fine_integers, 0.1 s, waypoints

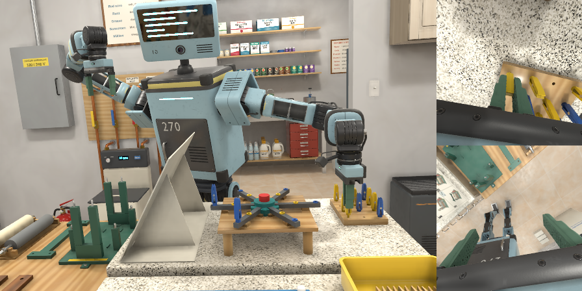R 326 -190 1317, 0 0 -100, 0 -100 0, 110. L 260 702 959, 0 0 -100, -89 -45 0, 11. Base. Camera 1293 885 1336, -85 -50 -18, -50 86 -6
32617,-19025,131672,31379,22,12,11000,26016,70151,95896,26731,-16482,33,1144,0,0,0

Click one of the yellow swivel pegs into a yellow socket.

32638,-19090,131638,31423,8,12,11000,26683,69299,99896,26602,-16697,38,44,3,40,-2
